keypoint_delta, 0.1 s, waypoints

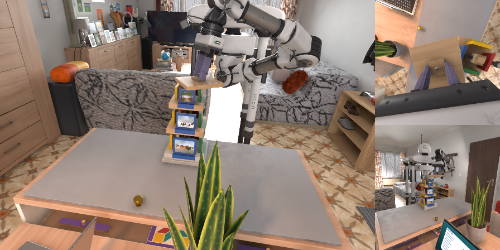R 44 186 708, -23 97 -12, -33 4 94, 35. Base. Camera 568, 1 46 89, 100 -3 0

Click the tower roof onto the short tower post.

R489478547478502553511498489 B500500500
